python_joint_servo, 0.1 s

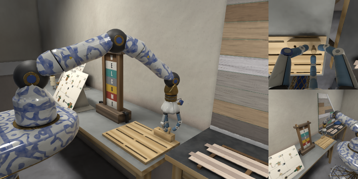R joints 18 63 -6 67 7 50 96, 611 -218 44, 2 -1 -100, -53 -85 0, 32, tips 0 -24 146, 21 12 146, -21 12 147. Torso joints 590. Base. Camera -153 -739 497, 67 69 -27, 72 -70 2
arm.servo_j([0.317, 1.097, -0.108, 1.166, 0.126, 0.868, 1.684])
arm.gripper.move(0.032)
arm.move_thumb(0.000, -0.024, 0.146)
arm.move_index(0.021, 0.012, 0.146)
arm.move_middle(-0.021, 0.012, 0.147)
torso.move(0.590)
base.move(0.000, 0.000, 0.000)

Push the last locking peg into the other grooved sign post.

arm.gripper.move(0.023)
arm.move_thumb(0.000, -0.019, 0.146)
arm.move_index(0.017, 0.010, 0.146)
arm.move_middle(-0.017, 0.009, 0.147)
